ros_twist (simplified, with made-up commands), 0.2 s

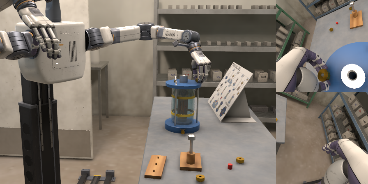R 496 -380 451, 0 0 -100, 100 0 0, 96, tips 15 -12 123, 21 106 124, 4 106 125, -13 107 122, -28 104 102. L 565 456 252, -1 0 -100, -91 42 1, 23, tips 15 -27 124, 24 -64 126, 6 -65 125, -11 -43 56, -22 -42 51. Base. Camera 1386 -1022 577, -61 76 -23, 78 63 0

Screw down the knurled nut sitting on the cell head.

right_twist: {linear: {x: 0.000, y: 0.000, z: 0.000}, angular: {x: 0.00, y: 0.00, z: 0.00}}
right_gripper: {position: 0.096}
right_thumb: {thumb_x: 0.000, thumb_y: 0.000, thumb_z: 0.000}
right_index: {index_x: 0.000, index_y: 0.000, index_z: 0.000}
right_middle: {middle_x: 0.000, middle_y: 0.000, middle_z: 0.000}
right_ring: {ring_x: 0.000, ring_y: 0.000, ring_z: 0.000}
right_little: {little_x: 0.000, little_y: 0.000, little_z: 0.000}
left_twist: {linear: {x: 0.000, y: -0.002, z: 0.001}, angular: {x: 0.01, y: 0.00, z: -1.59}}
left_gripper: {position: 0.007}
left_thumb: {thumb_x: 0.000, thumb_y: 0.000, thumb_z: 0.000}
left_index: {index_x: 0.000, index_y: 0.000, index_z: 0.000}
left_middle: {middle_x: 0.000, middle_y: 0.000, middle_z: 0.000}
left_ring: {ring_x: 0.000, ring_y: 0.000, ring_z: 0.000}
left_little: {little_x: 0.000, little_y: 0.000, little_z: 0.000}
cmd_vel: {linear: {x: 0.000, y: 0.000}, angular: {z: 0.00}}
